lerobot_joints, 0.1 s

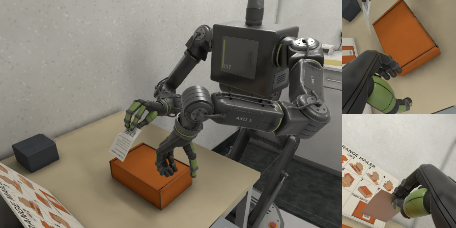R joints 30 25 -55 112 131 57 -103, 563 -58 985, 87 8 -48, 49 1 87, 0, tips 15 41 123, 21 50 126, 4 53 124, -12 46 121, -27 49 110. L joints 72 30 -57 70 82 -90 -46, 560 176 944, -4 26 -96, -17 95 26, 52, tips 15 -13 124, 21 -80 125, 4 -80 125, -13 -81 121, -28 -83 109. Torso joints 414. Base. Camera 956 596 1402, -58 -68 -44, -75 66 -2
{"right_j1.pos": 29.5, "right_j2.pos": 24.5, "right_j3.pos": -54.9, "right_j4.pos": 111.8, "right_j5.pos": 130.6, "right_j6.pos": 56.5, "right_j7.pos": -102.6, "right_grip.pos": 0, "right_thumb_x.pos": 14.9, "right_thumb_y.pos": 40.5, "right_thumb_z.pos": 123.3, "right_index_x.pos": 21.4, "right_index_y.pos": 50.5, "right_index_z.pos": 125.6, "right_middle_x.pos": 4.5, "right_middle_y.pos": 52.8, "right_middle_z.pos": 123.8, "right_ring_x.pos": -12.1, "right_ring_y.pos": 46.4, "right_ring_z.pos": 120.9, "right_little_x.pos": -27.3, "right_little_y.pos": 48.6, "right_little_z.pos": 109.5, "left_j1.pos": 71.5, "left_j2.pos": 30.1, "left_j3.pos": -57.5, "left_j4.pos": 70.1, "left_j5.pos": 82.1, "left_j6.pos": -89.7, "left_j7.pos": -45.9, "left_grip.pos": 54, "left_thumb_x.pos": 15.2, "left_thumb_y.pos": -13.1, "left_thumb_z.pos": 124.1, "left_index_x.pos": 20.8, "left_index_y.pos": -80.0, "left_index_z.pos": 125.0, "left_middle_x.pos": 3.7, "left_middle_y.pos": -80.1, "left_middle_z.pos": 125.4, "left_ring_x.pos": -12.5, "left_ring_y.pos": -80.9, "left_ring_z.pos": 121.3, "left_little_x.pos": -27.5, "left_little_y.pos": -83.1, "left_little_z.pos": 109.0, "t1.pos": 414.0, "forward.pos": 0.0, "left.pos": 0.0, "turn_left.pos": 0.0}

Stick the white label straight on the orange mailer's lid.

{"right_j1.pos": 28.7, "right_j2.pos": 17.3, "right_j3.pos": -58.3, "right_j4.pos": 111.1, "right_j5.pos": 126.9, "right_j6.pos": 61.6, "right_j7.pos": -105.9, "right_grip.pos": 0, "right_thumb_x.pos": 15.9, "right_thumb_y.pos": 51.0, "right_thumb_z.pos": 119.4, "right_index_x.pos": 20.2, "right_index_y.pos": 41.3, "right_index_z.pos": 121.9, "right_middle_x.pos": 4.7, "right_middle_y.pos": 48.5, "right_middle_z.pos": 121.6, "right_ring_x.pos": -12.0, "right_ring_y.pos": 46.3, "right_ring_z.pos": 120.8, "right_little_x.pos": -27.4, "right_little_y.pos": 48.6, "right_little_z.pos": 109.5, "left_j1.pos": 71.5, "left_j2.pos": 30.1, "left_j3.pos": -57.5, "left_j4.pos": 70.0, "left_j5.pos": 82.1, "left_j6.pos": -89.7, "left_j7.pos": -46.0, "left_grip.pos": 54, "left_thumb_x.pos": 15.2, "left_thumb_y.pos": -13.2, "left_thumb_z.pos": 124.1, "left_index_x.pos": 21.1, "left_index_y.pos": -79.6, "left_index_z.pos": 125.1, "left_middle_x.pos": 4.4, "left_middle_y.pos": -80.3, "left_middle_z.pos": 124.7, "left_ring_x.pos": -12.5, "left_ring_y.pos": -80.7, "left_ring_z.pos": 121.3, "left_little_x.pos": -27.6, "left_little_y.pos": -82.4, "left_little_z.pos": 109.3, "t1.pos": 414.0, "forward.pos": 0.1, "left.pos": 0.0, "turn_left.pos": 0.0}
